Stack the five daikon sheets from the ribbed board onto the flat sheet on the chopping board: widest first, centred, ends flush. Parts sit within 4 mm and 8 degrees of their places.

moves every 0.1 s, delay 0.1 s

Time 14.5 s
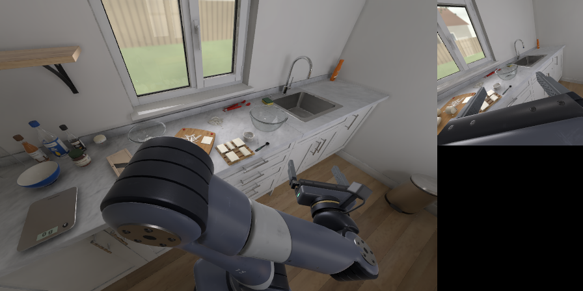C542 R572585324523507597597496477110e487536273

hold
B500498501
B500492504
R501500501 B499485508
B498476513
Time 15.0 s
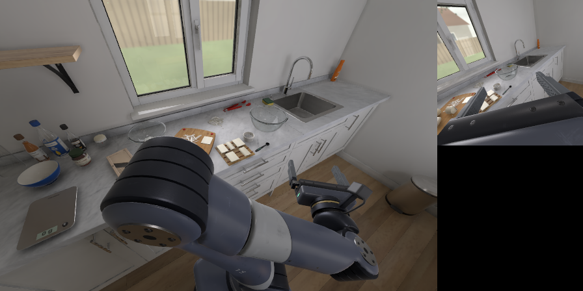C542 R572585324523507597597496477110e487536273

B498469516
B498462520
B498456524
B498450527
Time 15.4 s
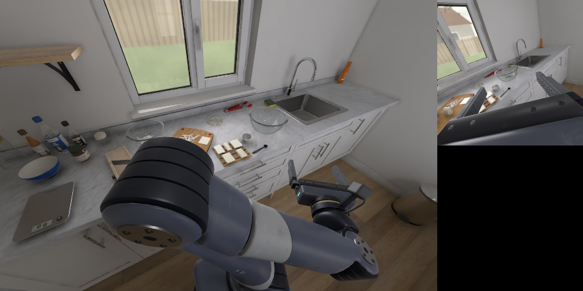C542 R572585324523507597597496477110e485536273

B498444529
B498439532
B498436534
B498433536
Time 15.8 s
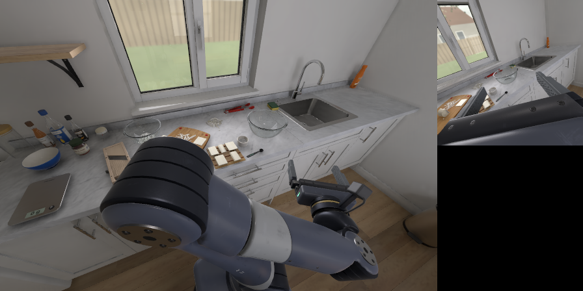C542 R572585324523507597597496477110e487537273

B498430537
B498428538
B497429538
B497429538
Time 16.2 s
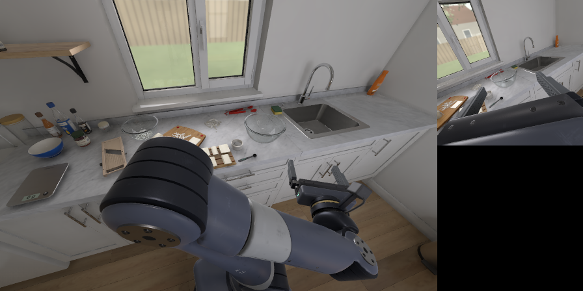C542 R572585324523507597597496477110e483537273

B498430537
B498432536
B498434535
B498438533
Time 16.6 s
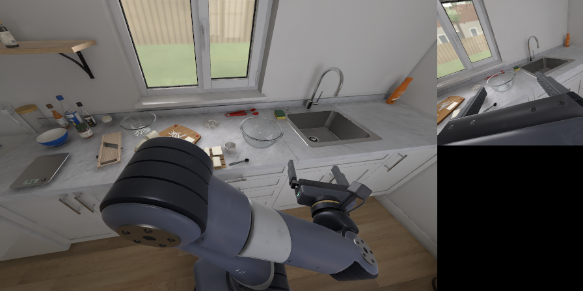C542 R572585324523507597597496477110e484537273

B498443530
R499500500 B498448528
B498454525
B498461521
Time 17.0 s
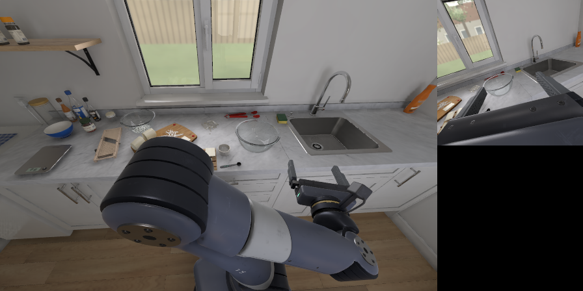C542 R572585324523507597597496477110e485537273

B498467517
B499474514
B499481510
B499490506
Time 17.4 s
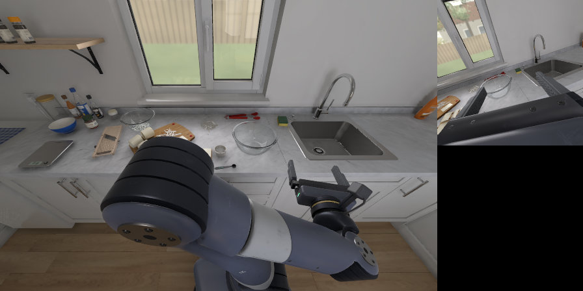C542 R572585324523507597597496477110e487537273

hold
hold
hold
hold
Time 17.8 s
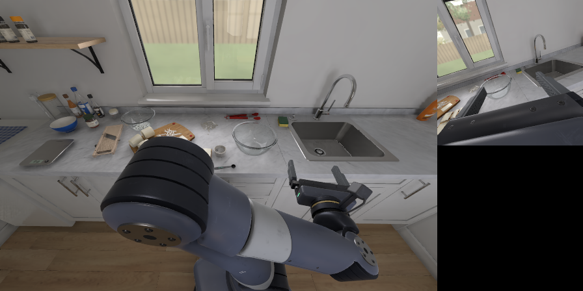C542 R572585324523507597597496477110e487536273

hold
R495503505498497500500
R487506511497492501500
R476510518495485502500
R467513525492478502500
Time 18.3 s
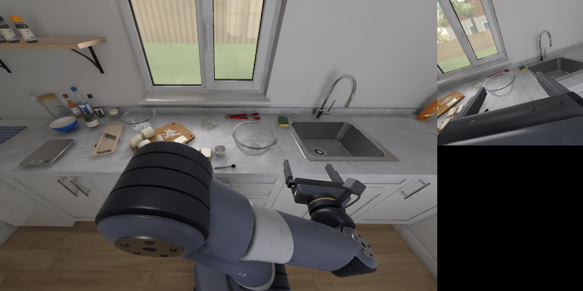C542 R568587328515510598599496486110e488536271

R463514529491474503500
R463515529490472504500
R464517529490471504500
R464517530490470503500
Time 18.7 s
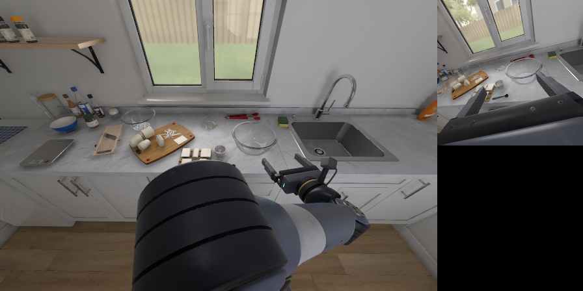C542 R550594342471525592596502530110e505530260

R463518531490471501500
R463519532490471500500
R462521533491471498500
R461523535491471497465
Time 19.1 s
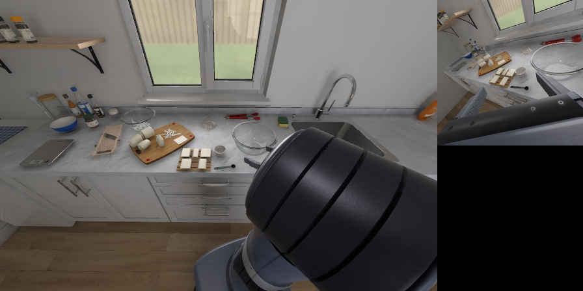C542 R533603355436537567574509566110e527527269

R461525536493473495500
R462526536495475494500
R463526536496477493500
R465527536497480493500
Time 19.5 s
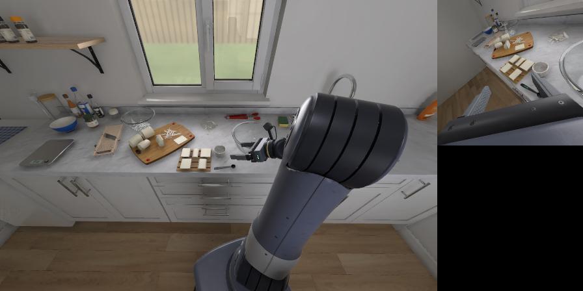C542 R518612369420547539549511587087e536529286

R466528536499482492500
R467529536500483492500
R468530536501485492500
R470531536501486493500
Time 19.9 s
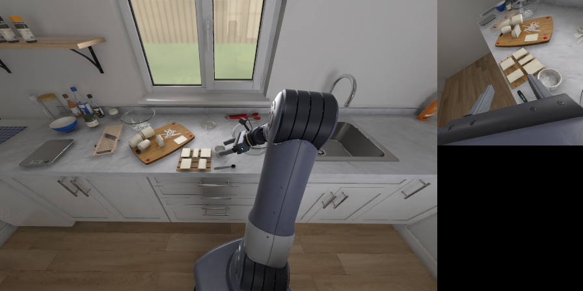C542 R503625384419557516525509596075e537536308

R472531535502488493500
R474531535503489493500
R476530532504491494500
R479527529504493495500
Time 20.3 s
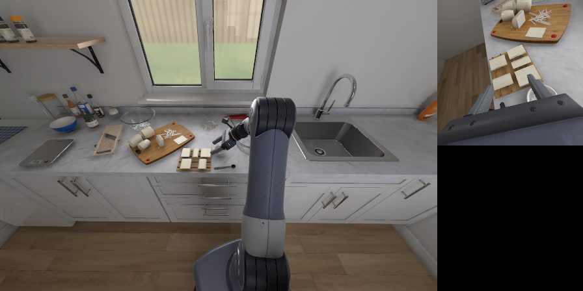C542 R490640400424565502506504600075e531551331

R486519521503495496500
R492512513502497497500
R497506506
R499502502501500500500
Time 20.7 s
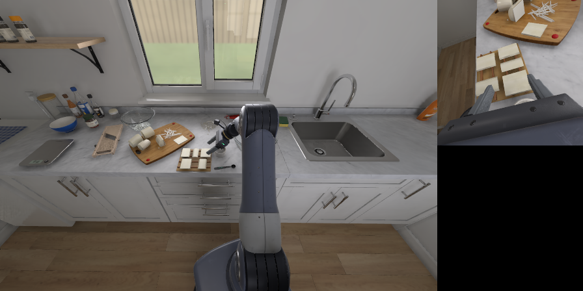C542 R485646407427569500500501600075e528557337

R500500500
hold
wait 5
R501498498
hold
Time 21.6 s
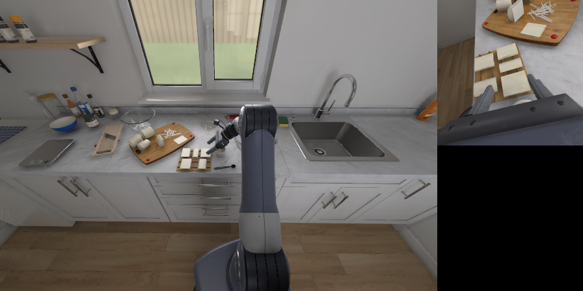C542 R485646407427569500501500600075e528557337

hold
hold
R497504500
R493509501
R489515503
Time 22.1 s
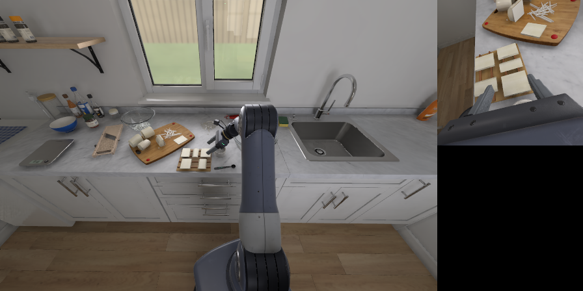C542 R484648407427569500501500600075e527559339

R489517503
R492515502
R497509500
R500504499
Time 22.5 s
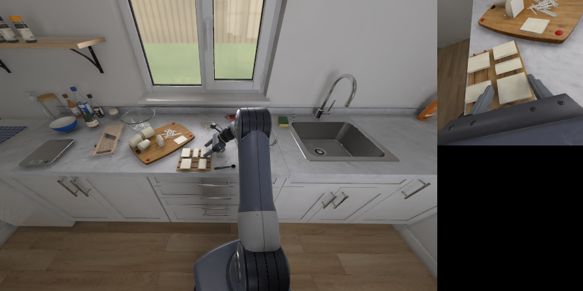C542 R480654409427569500501500600075e526562341

R500502499
hold
hold
R501499499501500500497
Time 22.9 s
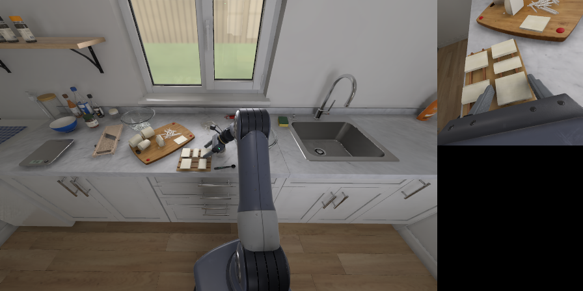C542 R480655409427569500501500600075e525563342

hold
R500499499500500500497
R500499499500500500497
hold
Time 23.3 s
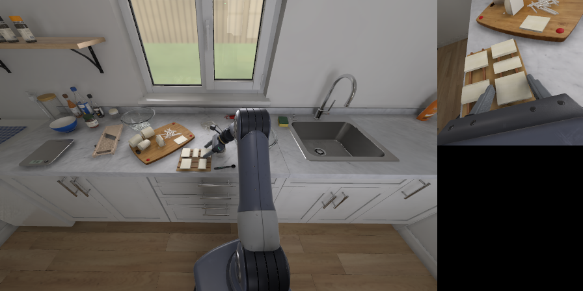C542 R480655409427569501501500600072e525563342

R501499499500500500497
hold
hold
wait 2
R499491500
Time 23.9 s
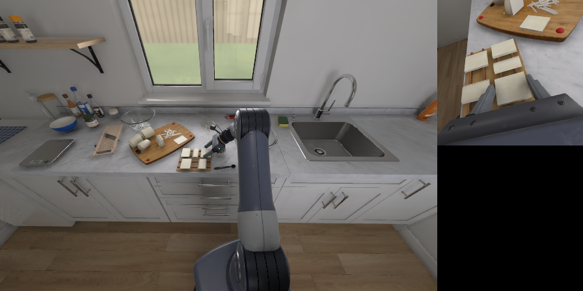C542 R480655409427569501501500600070e526563342

R497484501500502500500
R488482507500508500500
R478485514500514500500
R472490518500518500500
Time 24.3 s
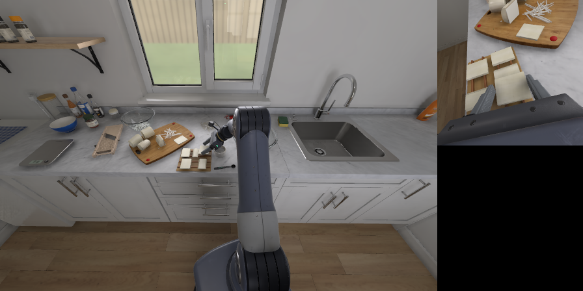C542 R475649412428569508512500599070e523559339

R472497518500519500500
R472500519501519500500
R472500519501519500500
R472500519501519500500
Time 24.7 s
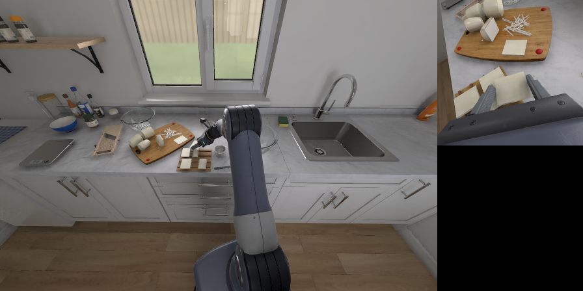C542 R464649420432569526536500593070e517558337

R472500518501519500500
R473499518501519500500
R475499517500517500500
R480500514500513500500
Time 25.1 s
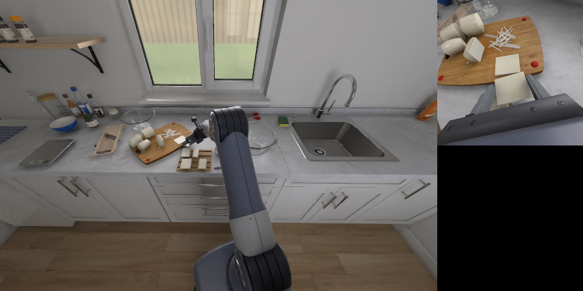C542 R452649428442569544560500580070e508559336

R487500509500509500500
R493498504501506500500
R497498501501503500500
hold
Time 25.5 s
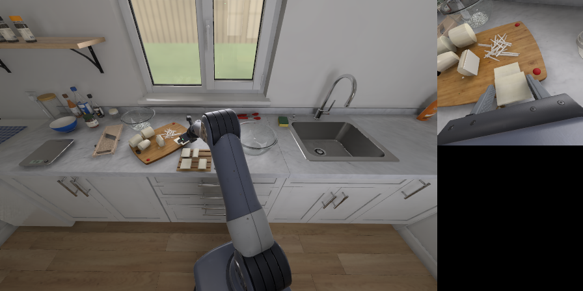C542 R447649431448569551570500572070e503561336

hold
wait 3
R495500504
R488502509
R483505513
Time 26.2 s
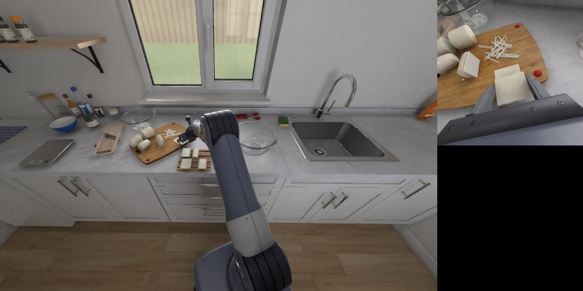C542 R444650434448569551570500572070e501564337

R483506513500501500500
R489506508
R496505502
hold
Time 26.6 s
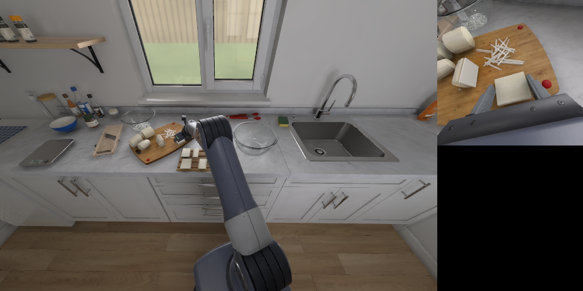C542 R439653437449569551570500571070e498569340

hold
hold
R501499499500500500508
hold
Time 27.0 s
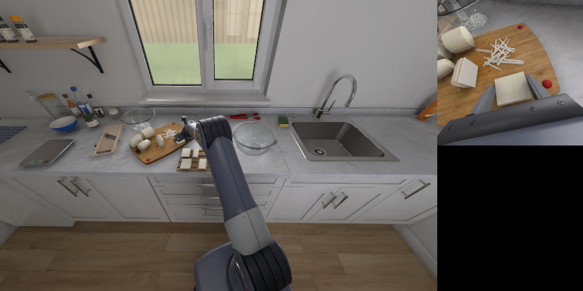C542 R439653437449569551570500571072e498569340

hold
hold
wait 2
R501491498500499500500
R503483495500498501500
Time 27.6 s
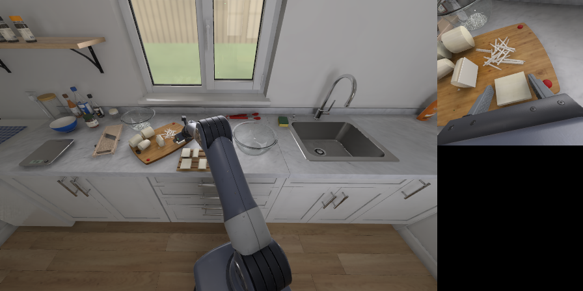C542 R439652437448569551570500571078e498568340

R508482482501492502500
R513487468502486502497
R516493460502483503500
R517499457502481504500
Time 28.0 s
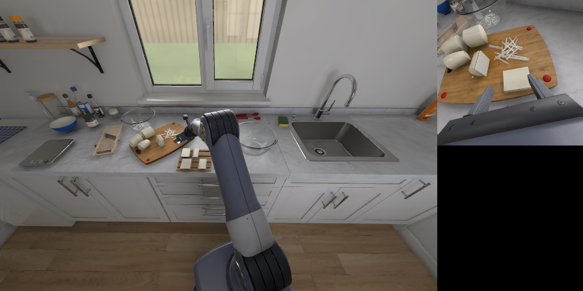C542 R442646428440567544559500580075e502562336

R517502457502480504500
R517502457501480504500
R517502456501480504500
R517502455501480504500
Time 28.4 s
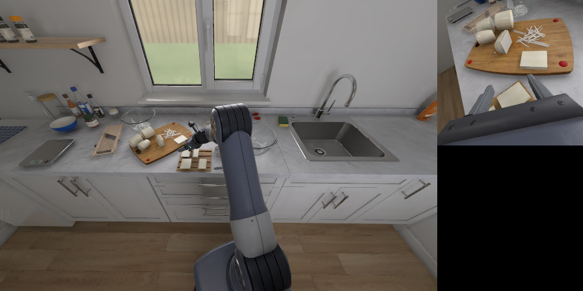C542 R449647410426562527534500594075e509555333

R517502457500481504500
R517502459500482504500
R513502467500485503500
R509501477499489502500
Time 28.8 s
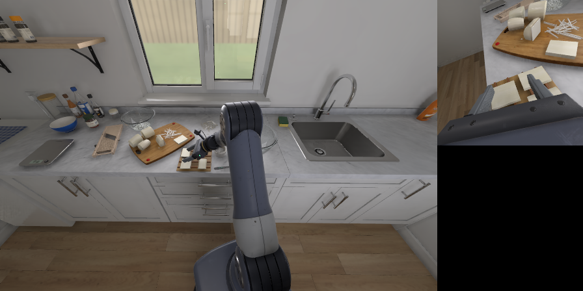C542 R457648391418556506506499600075e516552332

R505501487499494501500
R503500494
R502500497500499500500
hold
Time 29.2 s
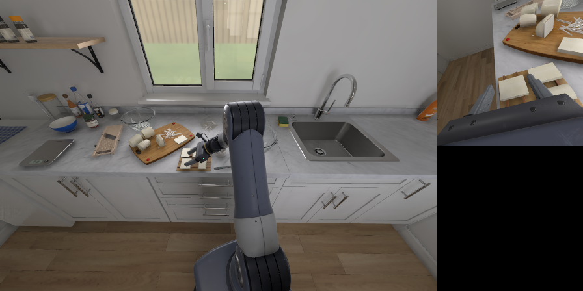C542 R458648388417556501501500600075e517552332

hold
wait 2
R495506499
R491512499
R492515499
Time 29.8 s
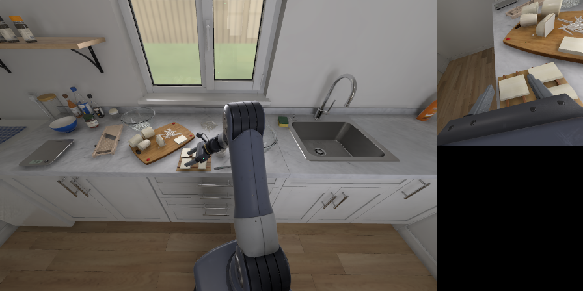C542 R457650388417556500501500600075e516554333

R495513499
R497509499
R499505499
hold
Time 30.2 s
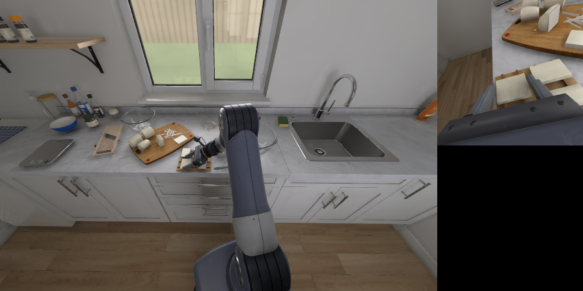C542 R455655388417556500501500600075e514557335

hold
R501499500500500500497
hold
R501499499500500500497
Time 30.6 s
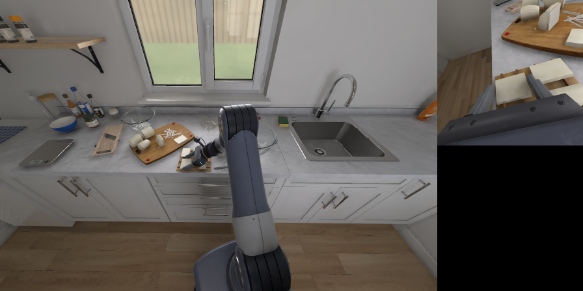C542 R455656388417556500501500600072e514557336

hold
R500499499500500500497
hold
hold
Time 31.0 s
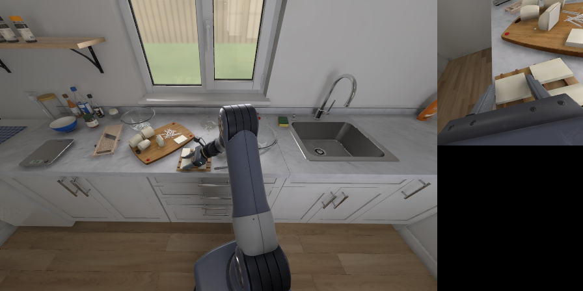C542 R455656388417556500501500600070e514557335

hold
R501491500
R500484504500502500500
R496481515500508500500
R493484527500514500500
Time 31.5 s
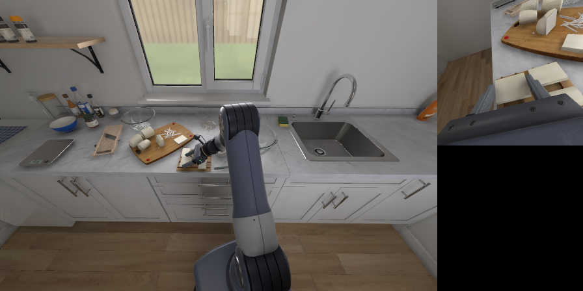C542 R454651389417556503503500600070e515555334

R491489534501518500500
R491495535501519500500
R490498535500519500500
R491499536500519500500
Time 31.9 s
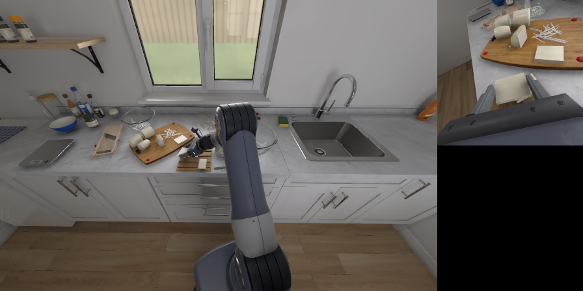C542 R450648404421556524529500596070e512554332

R491499536501519500500
R491499535501519500500
R491499535501519500500
R492498533501518500500
